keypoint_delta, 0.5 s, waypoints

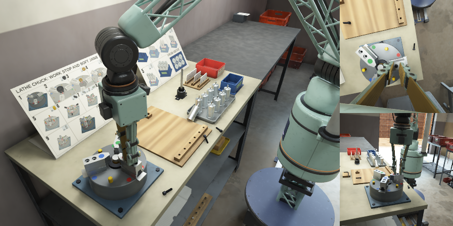R -121 545 537, 0 100 0, 59 0 -81, 20. Base. Camera 701, 0 58 81, 100 -1 0

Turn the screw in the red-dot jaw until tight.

R500499500498501493502501508 B500500500
